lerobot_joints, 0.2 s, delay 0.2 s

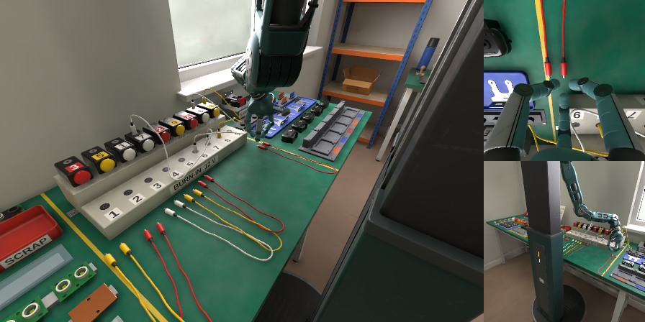R joints 43 13 68 -39 -72 -94, 325 -309 51, 5 0 -100, 48 88 3, 19, tips 0 -18 153, 15 9 153, -16 9 152. Torso joints 830. Base. Camera -50 304 442, 48 -66 -58, -80 -60 2
{"j1.pos": 42.8, "j2.pos": 13.1, "j3.pos": 67.8, "j4.pos": -38.7, "j5.pos": -72.0, "j6.pos": -93.9, "grip.pos": 13, "thumb_x.pos": 0.0, "thumb_y.pos": -17.5, "thumb_z.pos": 152.6, "index_x.pos": 15.1, "index_y.pos": 8.7, "index_z.pos": 152.6, "middle_x.pos": -15.5, "middle_y.pos": 9.0, "middle_z.pos": 152.3, "t1.pos": 829.7, "forward.pos": 0.0, "left.pos": 0.0, "turn_left.pos": 0.0}

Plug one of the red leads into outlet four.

{"j1.pos": 51.7, "j2.pos": 5.9, "j3.pos": 73.1, "j4.pos": -30.2, "j5.pos": -58.5, "j6.pos": -98.4, "grip.pos": 13, "thumb_x.pos": 0.0, "thumb_y.pos": -17.4, "thumb_z.pos": 152.4, "index_x.pos": 15.5, "index_y.pos": 8.8, "index_z.pos": 152.7, "middle_x.pos": -15.0, "middle_y.pos": 8.5, "middle_z.pos": 152.8, "t1.pos": 829.7, "forward.pos": 0.1, "left.pos": 0.0, "turn_left.pos": 0.0}
